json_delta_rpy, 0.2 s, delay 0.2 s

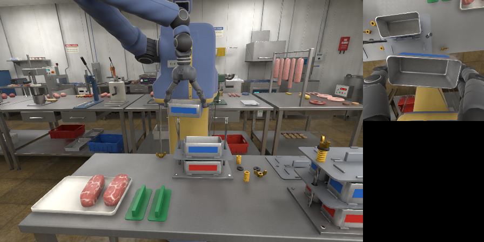R 419 53 294, -6 1 -100, -8 -100 0, 152, tips 0 -92 176, 15 89 177, -15 89 178. Base. Camera 1257 168 485, -94 -15 -31, -15 99 -2

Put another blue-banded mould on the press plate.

{"arm": {"position": {"x": 11.4, "y": 25.0, "z": -34.9}, "rotation": {"roll": 0.1, "pitch": 0.0, "yaw": 3.2}, "grip": 0.94}}
